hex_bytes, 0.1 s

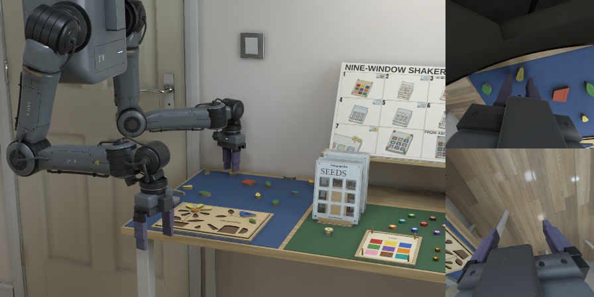R -172 655 1580, 0 100 0, -55 0 -84, 94. L 27 688 2298, 0 100 0, 69 1 -72, 30. Base. Camera 720, 0 26 97, 100 0 0

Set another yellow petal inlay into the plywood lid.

8008008008008008000007FC802839800800800AE1800800800
